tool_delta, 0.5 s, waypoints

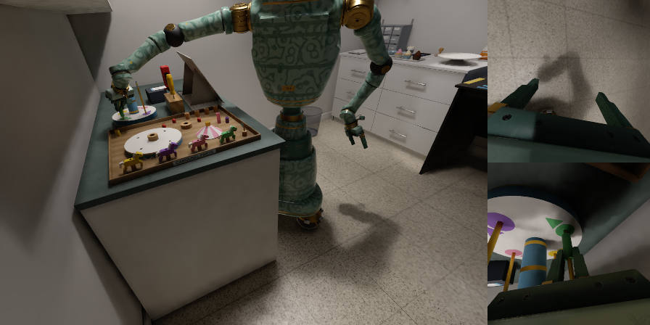R -637 347 1069, -49 80 34, -57 0 -82, 16. L 648 695 1173, 41 89 -23, 15 -31 -94, 110. Base. Camera 1233, -4 55 83, 100 6 0

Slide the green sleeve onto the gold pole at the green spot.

R506500508500501499495 L500500500500500500500 B500500500
